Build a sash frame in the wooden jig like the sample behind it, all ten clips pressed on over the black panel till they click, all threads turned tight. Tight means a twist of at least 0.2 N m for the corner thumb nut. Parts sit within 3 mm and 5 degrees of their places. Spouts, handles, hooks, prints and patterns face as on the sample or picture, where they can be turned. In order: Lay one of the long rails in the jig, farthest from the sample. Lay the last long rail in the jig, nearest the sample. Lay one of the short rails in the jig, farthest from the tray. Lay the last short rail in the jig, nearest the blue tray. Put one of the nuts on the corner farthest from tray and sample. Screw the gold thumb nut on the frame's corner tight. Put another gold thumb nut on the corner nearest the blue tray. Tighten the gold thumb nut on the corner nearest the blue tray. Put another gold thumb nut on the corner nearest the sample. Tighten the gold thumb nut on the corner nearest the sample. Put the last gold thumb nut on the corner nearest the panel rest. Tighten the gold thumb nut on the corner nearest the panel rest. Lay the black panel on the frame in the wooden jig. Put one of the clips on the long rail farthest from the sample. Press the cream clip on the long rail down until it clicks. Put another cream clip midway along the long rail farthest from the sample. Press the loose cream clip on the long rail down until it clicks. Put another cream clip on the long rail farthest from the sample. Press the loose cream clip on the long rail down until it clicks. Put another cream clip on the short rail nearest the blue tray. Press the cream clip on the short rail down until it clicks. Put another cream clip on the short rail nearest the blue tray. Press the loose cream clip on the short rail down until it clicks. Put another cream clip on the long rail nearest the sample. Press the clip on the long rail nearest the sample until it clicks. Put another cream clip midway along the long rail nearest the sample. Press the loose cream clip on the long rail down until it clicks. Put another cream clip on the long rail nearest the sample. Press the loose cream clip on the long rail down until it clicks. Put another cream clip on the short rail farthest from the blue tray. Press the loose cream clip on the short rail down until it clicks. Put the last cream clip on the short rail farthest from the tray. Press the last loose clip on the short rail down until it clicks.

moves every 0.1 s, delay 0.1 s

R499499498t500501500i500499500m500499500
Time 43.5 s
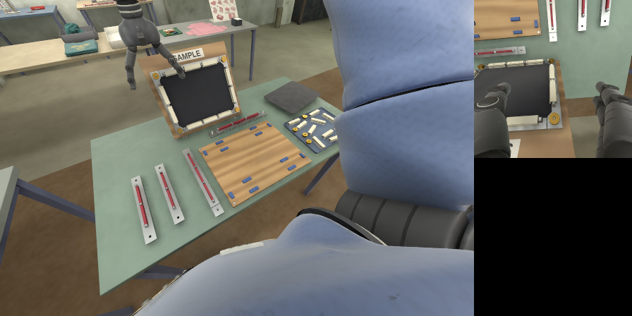C553 R425575401501600500407501462152t500408677i515590678m485590678e528468367

R499497498t500509500i500491500m500491500
R500495499t500512500i500488500m500488500
Rt500511499i500489499m500489499
Rt500508499i500490499m500490499
R499499498t500506500i500489500m500489500
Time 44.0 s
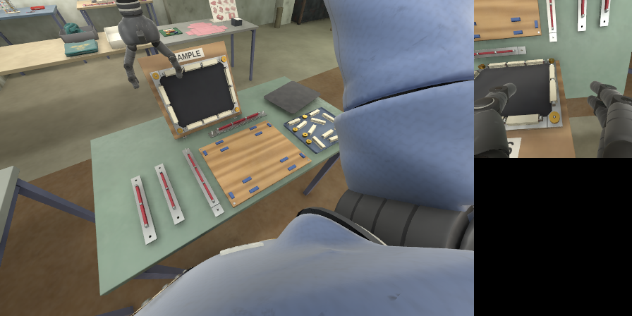C553 R425574402501600500407501462132t500421677i515576678m485576678e529467367

Rt500506500i500488500m500488500
Rt500506500i500488500m500488500
Rt500507500i500488500m500488500
R499498498t500508500i500488500m500488500
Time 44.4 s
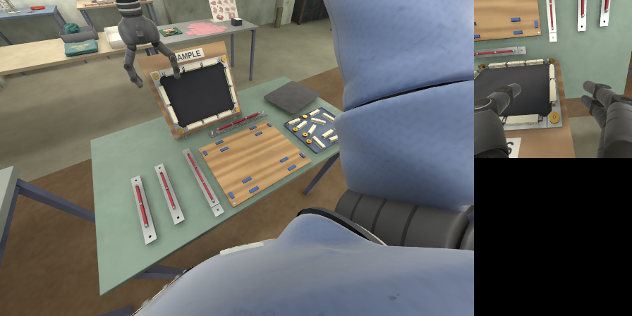C553 R425574401501600500407501462110t500430677i515562678m485562678e528467367

R499497497t500509500i500488500m500488500
Rt500509500i500488500m500488500
Rt500509500i500488500m500488500
Rt500510500i500488500m500488500
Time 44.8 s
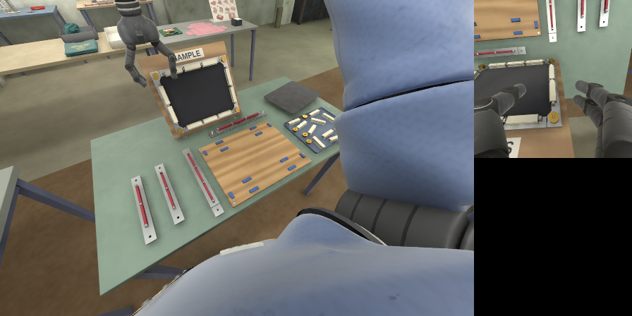C553 R424573401501600500407501462085t500440677i515547678m485547678e528467367

Rt500510500i500489500m500489500
Rt500511500i500495500m500495500
Rt500512500i500496500m500496500
Rt500512500
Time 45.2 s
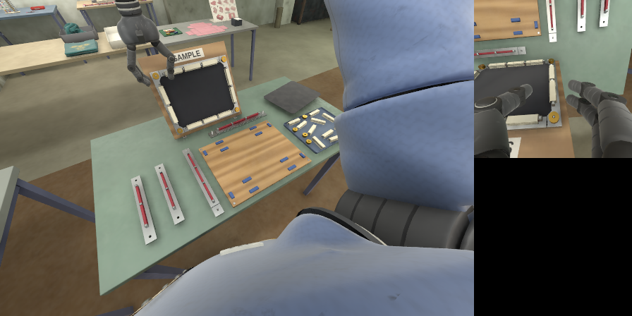C553 R424573401501600500407501462061t500453677i515536678m485536678e528467366

Rt500504499i500495499m500495499e498500502
Rt500516496i500485497m500485497
R499499498t500504499i500497499m500497499e498499505
Rt500515497i500492498m500492498e498499506
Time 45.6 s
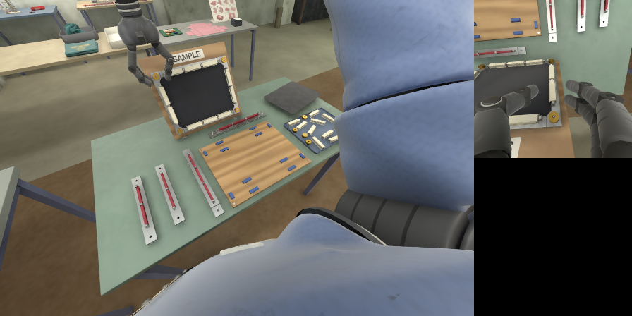C553 R424574401501600500407501462037t500467675i515527676m485527676e528467367

Rt500496502i500508502m500508502e498497506
Re498497506
Re498496506
Re498496507
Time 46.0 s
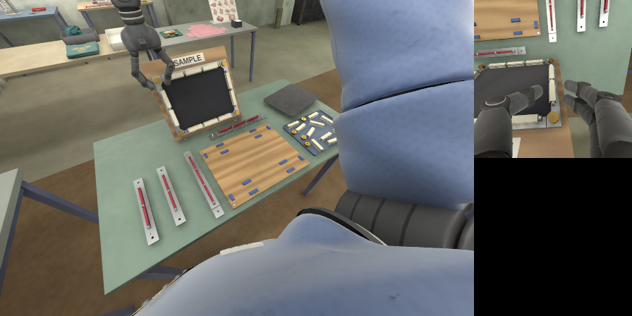C553 R424579401501600499407501462044t500466676i515532678m485532678e528470369

Re498496507
Re498495507
R500500499e498494508
Re498493508
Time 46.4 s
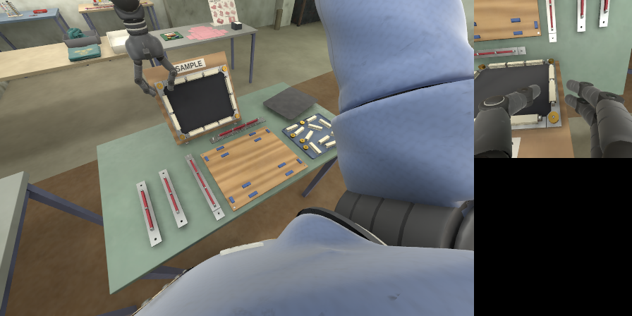C553 R424586401501600499408501462047t500465676i515534678m485534678e528473371

Re497493508
R499499498e497494508
Re497494508
Re497494508
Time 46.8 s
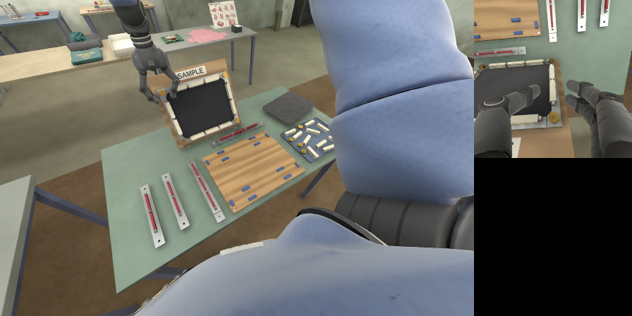C553 R424595401501600499408501462047t500465676i515534678m485534678e527477374

Re497493508
Re497493508
Re497494508
Re497494507
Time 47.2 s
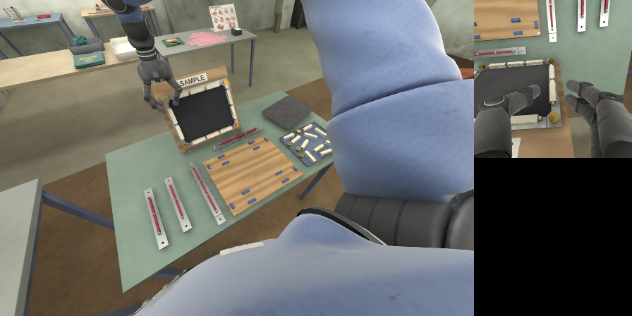C553 R425604401501600499407501462047t500465676i515534678m485534678e527482377

Re497494507
Re496494507
Re496493507
Re496494507
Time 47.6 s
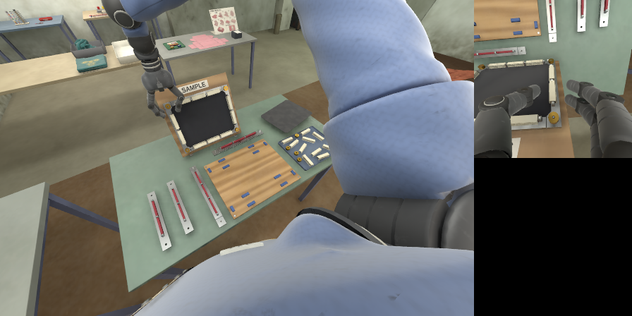C553 R424612401501600499408501462047t500465676i515534678m485534678e525487379

Re496494507
Re496494506
Re496494506
Re496495506
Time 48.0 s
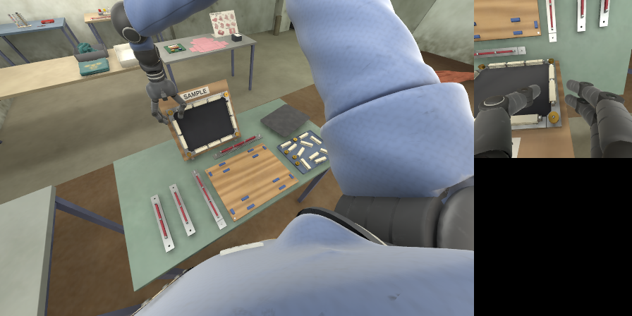C553 R425622401501600499408501462047t500465676i515534678m485534678e524493381

R499498499e495494506
Re495494505
Re495495505
Re496495505
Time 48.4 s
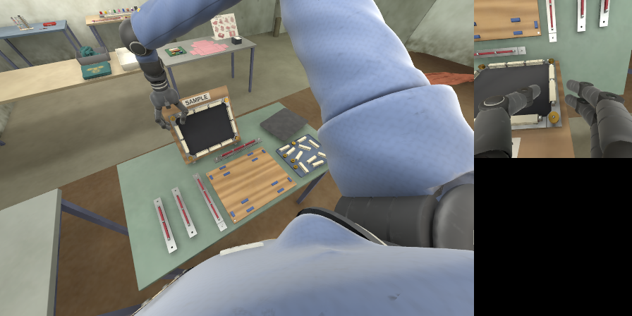C553 R424631401501600499408501462047t500465676i515534678m485534678e523498383

Re496494505
Re495495505
Re496496504
Re496498503
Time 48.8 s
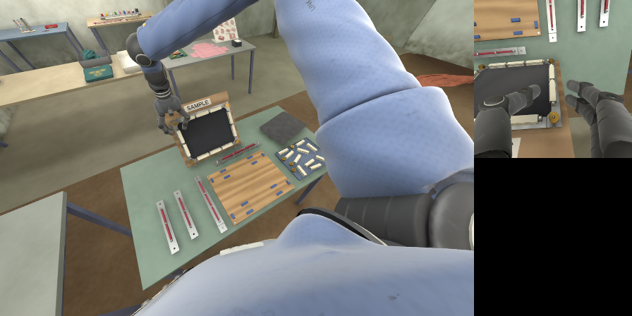C553 R425639401501600499408501462047t500465676i515534678m485534678e521503385

Re497499502
Re497499502
Re498499502
R499497499
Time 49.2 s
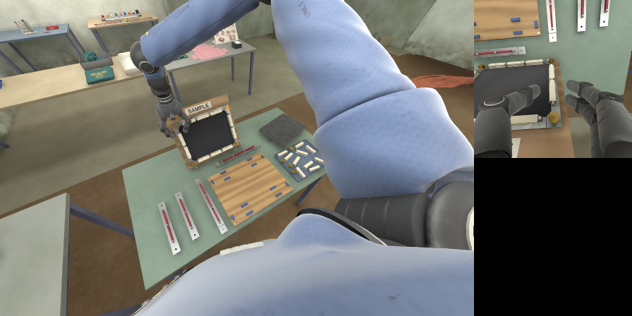C553 R425644400501600499408501462047t500465676i515534678m485534678e521506385

Re498501502
hold
hold
hold
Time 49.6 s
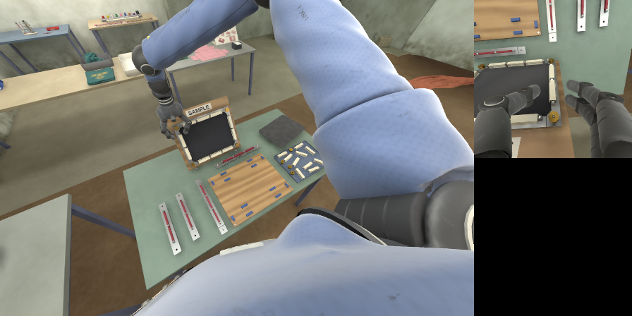C553 R424645401501600500408501462047t500465676i515534678m485534678e520508386

hold
R503503492
R507509485
R512518475500499500500
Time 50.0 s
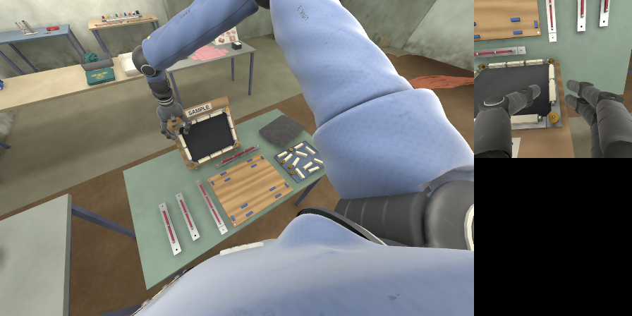C553 R426647399501600500408501462047t500465676i515534678m485534678e522508386

R517526466500498500500e509514506
R521532459500497501500e510517507
R523533457e511521508
R523534456500498500500e509522508
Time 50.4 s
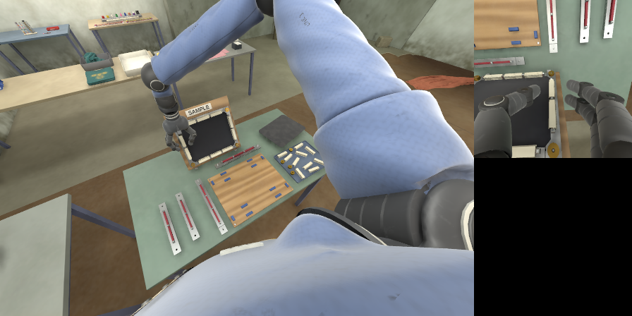C553 R433659385500600500409500459047t500465676i515534678m485534678e526515389

R523535456500497500500e505524507
R523535455499497500500e503524506
R523535455499498501500e504526506
R523535456500498501500e503529506
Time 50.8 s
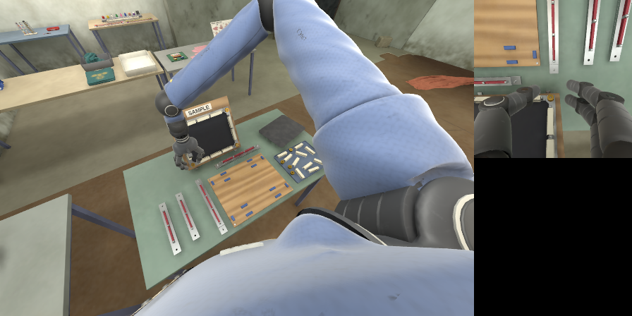C553 R443674366500600500410499456047t500465676i515534678m485534678e527524391

R524535456500497500500e499530505
R523535456499497500500e497531504
R523534456499498500500e499535504
R522533458500498500500e511550506
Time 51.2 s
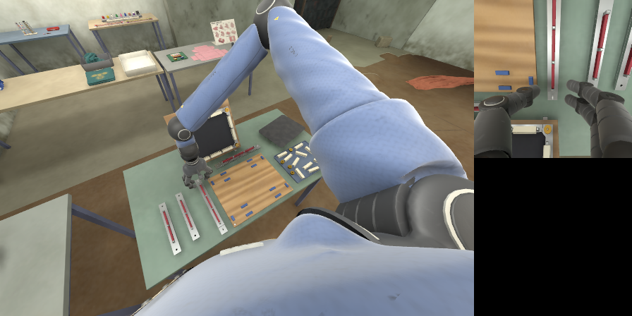C553 R453690348499600499412499452047t500465676i515534678m485534678e525538393

R520530462500498501500e511550505
R515522472500498500500
R509513482
R503505490
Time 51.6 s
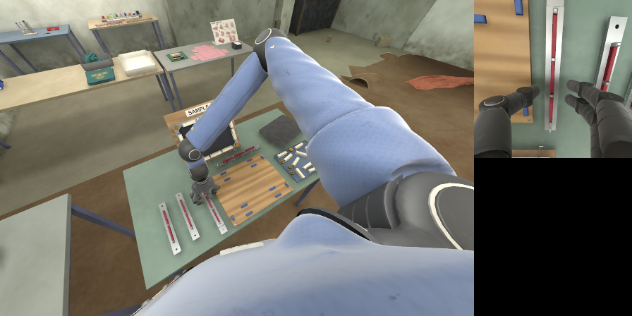C553 R460700334498600499414498450047t500465676i515534678m485534678e526552394

R501501496500500500500
hold
R500499499
hold
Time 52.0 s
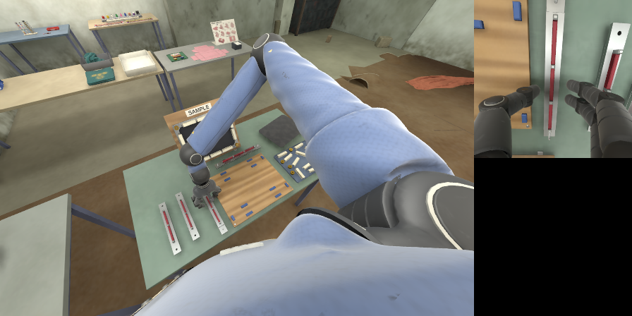C553 R461702333498600499414498450047t500465676i515534678m485534678e527553394

R499503499e508509502
R500507499500499500500e513518502
R501513500e517529501
R501518500
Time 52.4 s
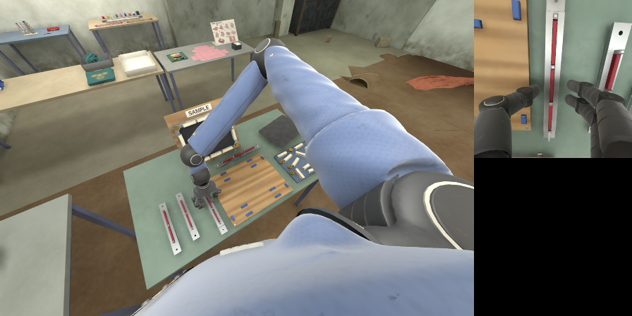C553 R461705333498600499414498449047t500465676i515534678m485534678e530560394

R501517500
R500514499500499500500
R499510499
R499506499t500504500i500495500m500495500
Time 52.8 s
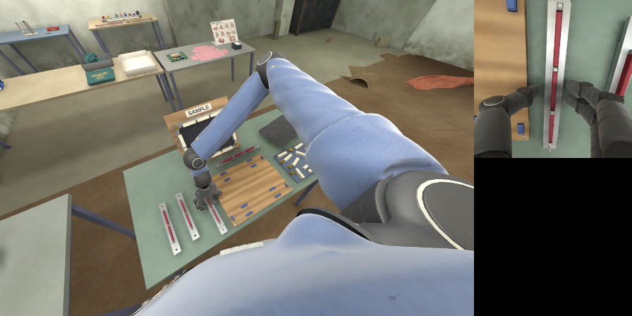C553 R461712333498600498414498448047t500465676i515534678m485534678e531566394

R499503498t500505500
Rt500505500i500494500m500494500
R500500499t500505500i500495500m500495500
Rt500505500i500495500m500495500
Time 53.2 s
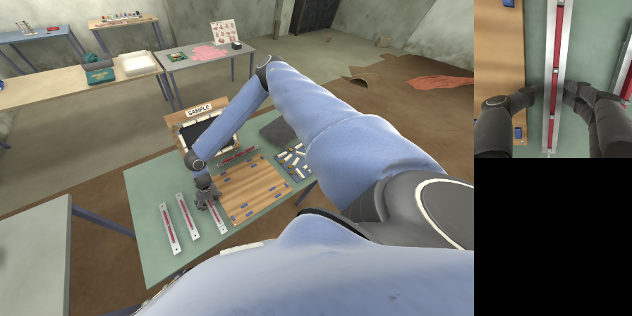C553 R461713333498600499414498448037t500470676i515529678m485529678e531567394

Rt500505500i500499500m500499500
Rt500503499i500497499m500497499
Rt500510496i500491497m500492497
Rt500517493i500486495m500486495
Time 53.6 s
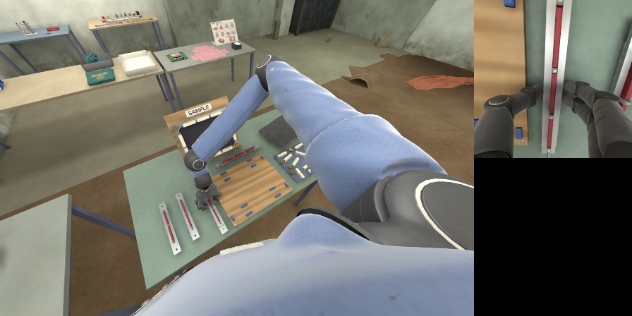C553 R461713333499600499414498448032t500472676i515526678m485526678e531567394

R499499498t500519493i500485495m500485495
R499494498
R501487498500499501500
R508476499500495501500e513479504
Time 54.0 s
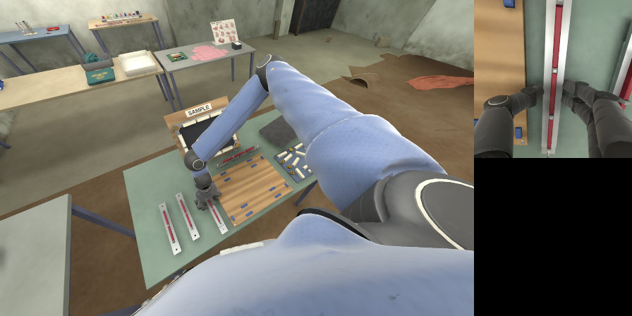C553 R461711333498600499415498448030t500473676i515526678m485525678e532566394

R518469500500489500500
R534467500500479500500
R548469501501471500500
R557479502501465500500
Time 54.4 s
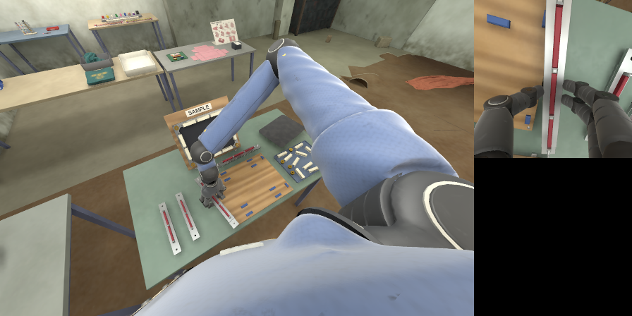C553 R475698333497600499433497426030t500473676i515526678m485525678e545553396

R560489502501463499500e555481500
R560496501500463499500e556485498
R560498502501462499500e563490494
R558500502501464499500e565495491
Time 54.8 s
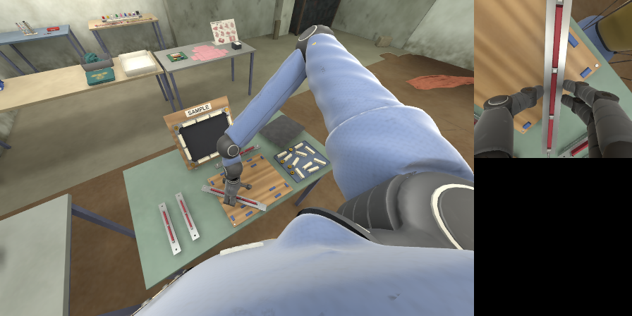C553 R500696334498600498482498402030t500473676i515526678m485525677e569548394

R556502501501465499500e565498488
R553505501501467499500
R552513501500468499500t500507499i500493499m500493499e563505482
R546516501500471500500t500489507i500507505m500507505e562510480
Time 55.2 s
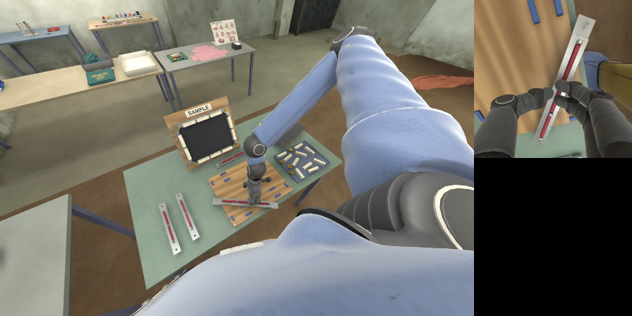C553 R524700335500600498531498405000t500491670i515511673m485511673e595548388

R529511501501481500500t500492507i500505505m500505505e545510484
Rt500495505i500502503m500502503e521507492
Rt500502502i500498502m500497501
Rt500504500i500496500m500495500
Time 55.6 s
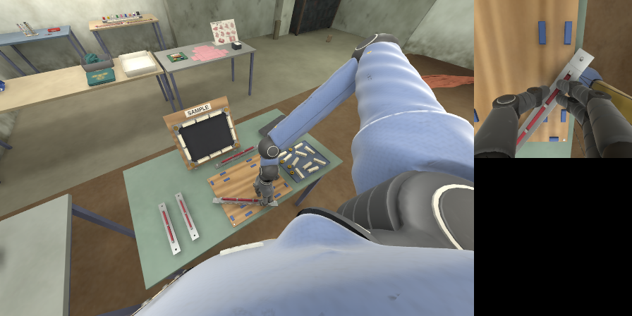C553 R531702335500600498546499411008t500484677i515513678m485515678e605551384

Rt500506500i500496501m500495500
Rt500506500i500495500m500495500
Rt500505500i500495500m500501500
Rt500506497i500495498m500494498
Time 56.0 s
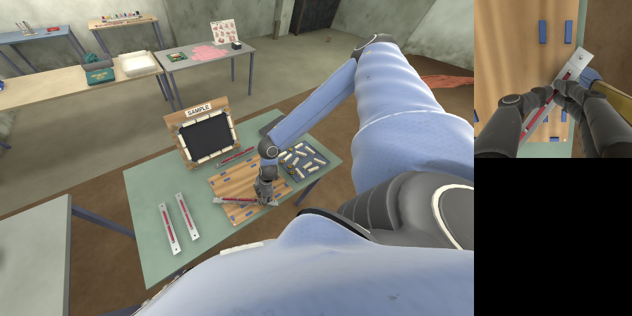C553 R531702335500600498546499411000t500491677i515508678m485511678e605551384

Rt500514493i500489495m500487495
R498497499t500510494i500492496m500489496
R498494499t500495499i500505499m500504499e510501496
R496490499499502500500t500478502i500521501m500520501e515503493
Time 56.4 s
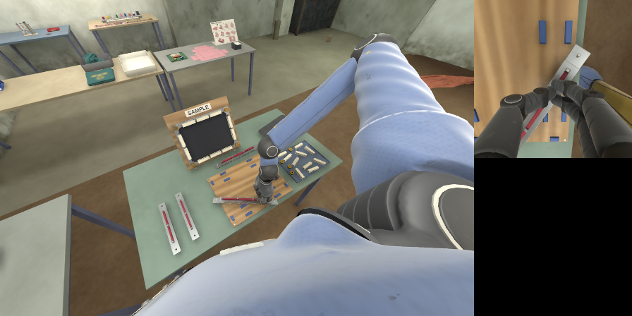C553 R531701335500600499546499411000t500494674i515506676m485506676e606551384

R493488499496506499500t500473503i500525502m500525502e515505494
R486490500494510498500t500479502i500521502m500521502e510512496
R479495502492514498500e507519497
R475498503490517497500t500496500e506526497
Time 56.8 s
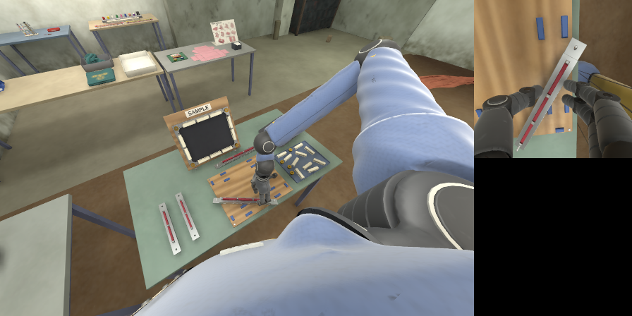C553 R525699336501600490533491406041t500467677i515531678m485531678e608556383

R475499503489519497500e505527496
R475499503489519498500e499518498
R476500502489518498500
R479499501491515498500
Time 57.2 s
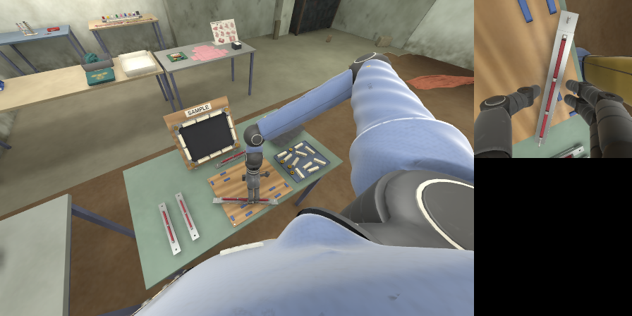C553 R515698337500597474506474404044t500466677i515533678m485533679e607563383

R485499501494511499500
R492499500497506500500
hold
hold
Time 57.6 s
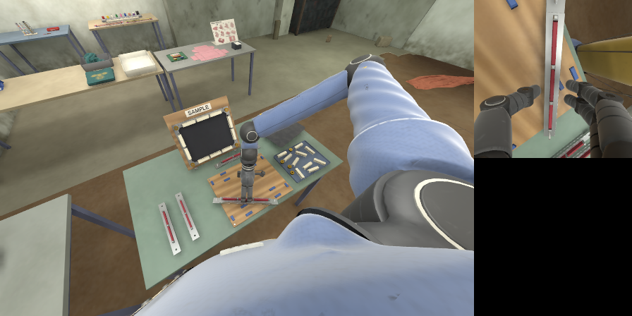C553 R511698338498595468495468405044t500466677i515533678m485533679e606564383

R500499499500500500500
R499499499
R499501498
R499505497501499500500
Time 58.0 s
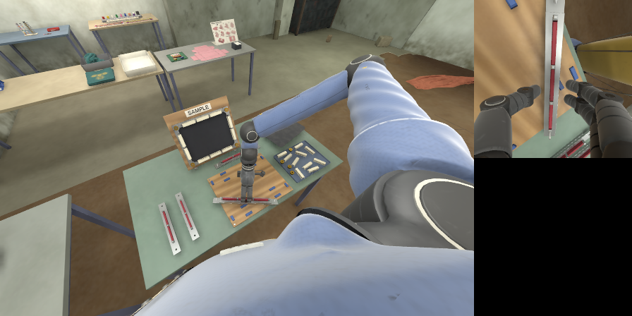C553 R511698338498595468495468405044t500466677i515533678m485533679e605564383

R499509496503499499500
R498513494504499499500
R498515493503498499500
R499514494
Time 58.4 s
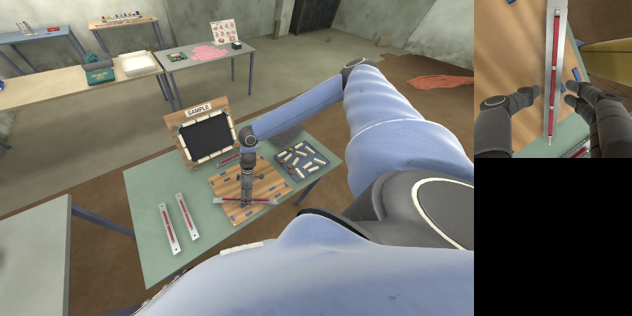C553 R510704336500596472497472404044t500466677i515533678m485533679e602568384

R499511496
R499507497
R500504497t500505500i500494500m500494500
R500502497
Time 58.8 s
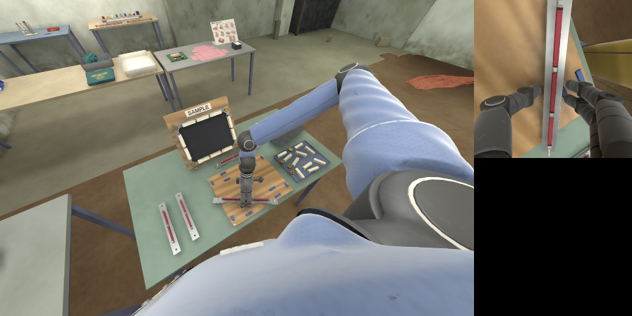C553 R510708335500596472497472404042t500467677i515531678m485532679e601571384

Rt500505500i500494500m500494500
R499502498t500505500i500494499m500494499e499500500
Rt500499500i500499499m500494499
Rt500505498i500495498m500494498
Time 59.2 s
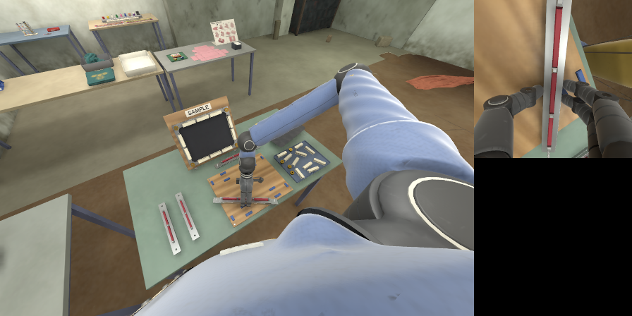C553 R510708335500596473497473404033t500472676i515527678m485526679e600571385

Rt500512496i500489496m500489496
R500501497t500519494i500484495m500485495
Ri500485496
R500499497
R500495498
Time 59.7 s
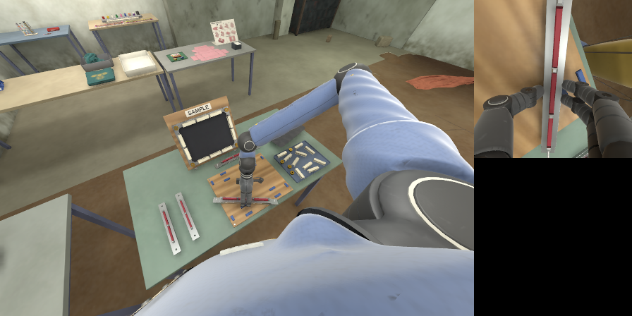C553 R510708335500596473497473404030t500473676i515525678m485525678e600571385

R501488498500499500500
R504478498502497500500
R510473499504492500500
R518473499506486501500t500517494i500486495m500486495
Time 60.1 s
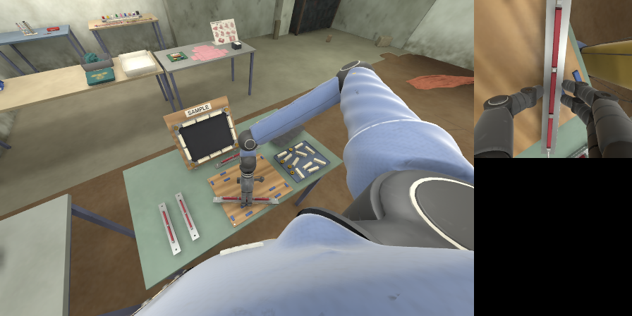C553 R512702335500597474501474403013t500482673i515518676m485518676e603566384

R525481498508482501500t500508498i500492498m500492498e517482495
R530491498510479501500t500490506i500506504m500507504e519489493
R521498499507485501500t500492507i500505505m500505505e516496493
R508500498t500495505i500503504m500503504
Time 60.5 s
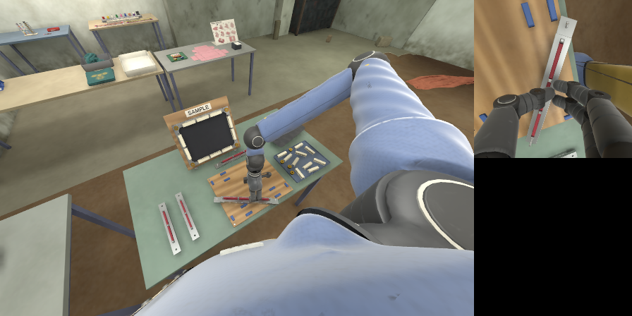C553 R523696335503599487527486405005t500486673i515513676m485513676e609561382

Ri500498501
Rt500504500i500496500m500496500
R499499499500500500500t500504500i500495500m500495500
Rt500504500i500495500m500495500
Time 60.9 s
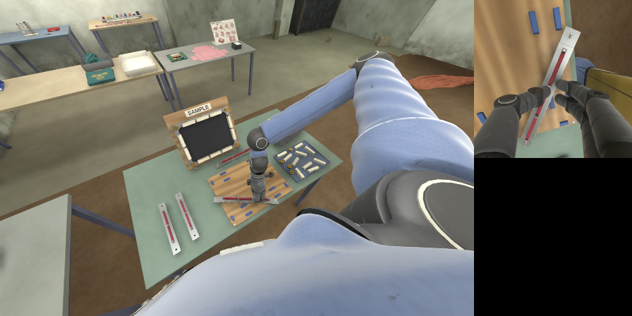C553 R524697335503599487529487405004t500486676i515512678m485513678e609561381

Rt500498500i500502500m500502500
R498499498501502500500t500488500i500513500m500512500
R495500498502504500500t500480500i500521500m500521500
R492500498502506500500t500481500i500520500m500520500
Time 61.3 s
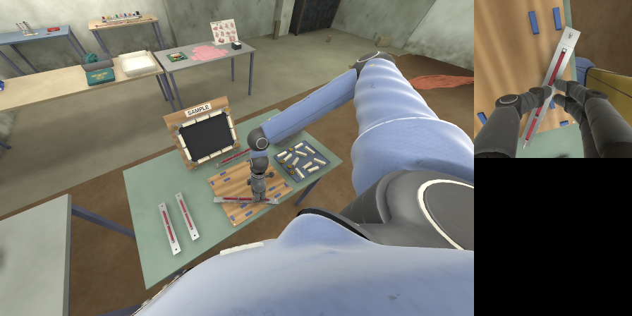C553 R523697335503599488527488405014t500481676i515517678m485517678e609562382

R490501498502507500500
R489501498502507500500
R490501498503507501500m500502500
R490500498503508501500
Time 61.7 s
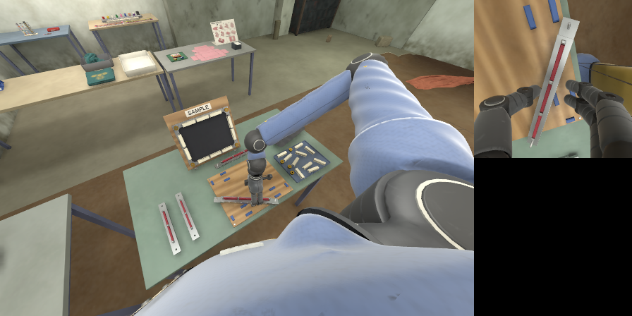C553 R519698335502600491517490402046t500465676i515533678m485533678e605564383

R490500498503508500500
R489501498502508500500
R489501498502507500500
R490501498503507500500
